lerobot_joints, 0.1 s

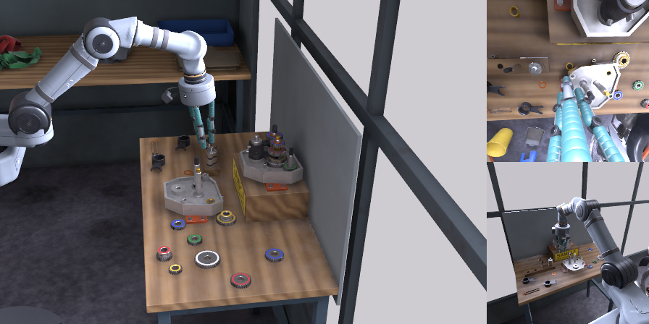R joints 14 -18 39 69 -21 77 -60, 688 3 159, 12 2 -99, 67 -74 7, 26. Torso joints 760. Base. Camera 519 -1633 1020, 15 86 -49, 99 -16 2
{"j1.pos": 13.8, "j2.pos": -18.3, "j3.pos": 38.7, "j4.pos": 68.8, "j5.pos": -20.9, "j6.pos": 77.0, "j7.pos": -59.6, "grip.pos": 20, "t1.pos": 759.6, "forward.pos": 0.0, "left.pos": 0.0, "turn_left.pos": 0.0}

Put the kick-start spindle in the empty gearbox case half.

{"j1.pos": 8.9, "j2.pos": -18.0, "j3.pos": 42.3, "j4.pos": 63.4, "j5.pos": -22.4, "j6.pos": 79.2, "j7.pos": -55.7, "grip.pos": 20, "t1.pos": 759.6, "forward.pos": 0.0, "left.pos": 0.0, "turn_left.pos": 0.0}
